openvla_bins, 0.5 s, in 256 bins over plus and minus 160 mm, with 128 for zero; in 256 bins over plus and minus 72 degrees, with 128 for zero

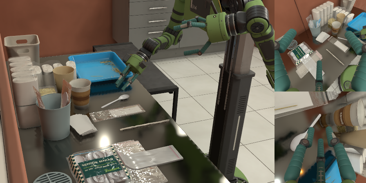R -75 -28 1583, -60 76 -24, -40 -55 -73, 29. L 132 -173 1121, -90 13 41, 18 -74 64, 102. Camera 772, 3 -89 -46

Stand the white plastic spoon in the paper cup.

122 146 131 129 128 127 73 128 128 128 128 128 128 255
